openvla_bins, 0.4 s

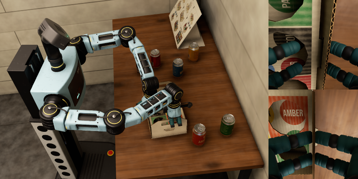R 201 167 1536, 10 71 70, 14 68 -72, 0, tips 19 -6 107, 19 7 108, -19 6 107, -19 -6 107. L 82 127 1665, -1 70 71, -99 10 -10, 32, tips 19 24 109, 19 -24 109, -19 -24 109, -19 24 109. Base. Camera 1353, -9 -69 -72

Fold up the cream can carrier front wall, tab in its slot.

128 128 128 128 128 128 0 128 128 128 128 128 128 128 128 128 128 128 128 127 130 130 126 115 144 62 128 128 128 128 132 128 128 132 128 128 128 128 128 128 128
